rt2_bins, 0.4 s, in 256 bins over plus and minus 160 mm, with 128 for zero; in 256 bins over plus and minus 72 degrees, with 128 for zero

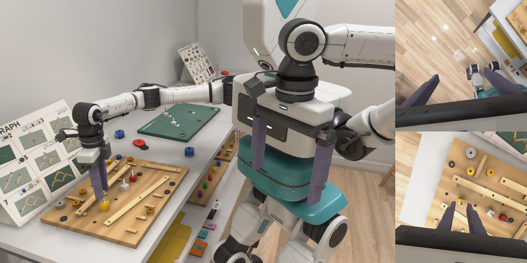R 578 -229 875, 0 0 -100, -62 -78 0, 32. L 349 269 1107, 0 0 -100, 0 -100 0, 128. Base. Camera 755 585 1442, -50 -75 -43, -83 56 -2

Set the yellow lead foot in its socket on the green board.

0 127 127 95 128 128 127 192 128 128 128 128 128 128 0 128 128 128
